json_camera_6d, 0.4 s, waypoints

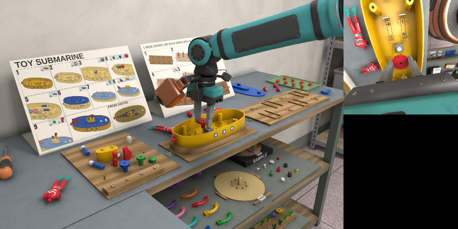R 102 20 994, 0 93 37, 69 27 -67, 37. Base. Camera 460, -1 -93 -38
{"arm": {"position": [0.102, 0.020, 0.994], "rotation": [0.720, -0.262, 0.643, 0.694, 0.266, -0.669], "gripper": 0.037}, "base": [0.000, 0.000, 0.000]}

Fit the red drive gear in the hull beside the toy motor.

{"arm": {"position": [0.102, 0.022, 0.994], "rotation": [0.712, -0.266, 0.649, 0.702, 0.263, -0.662], "gripper": 0.027}, "base": [0.000, 0.000, 0.000]}
